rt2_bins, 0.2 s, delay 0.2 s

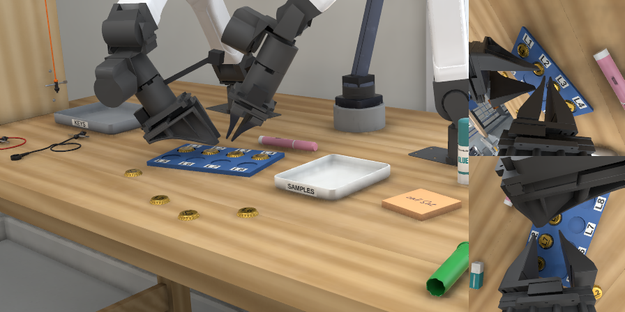R 317 -46 40, -38 33 -86, 63 77 2, 43. L 286 -33 38, 40 -33 -86, -67 54 -51, 7. Camera 1079 1058 379, -57 -78 -27, -80 60 -7

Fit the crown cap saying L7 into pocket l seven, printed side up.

0 128 128 128 128 128 128 109 128 128 127 128 128 128 230
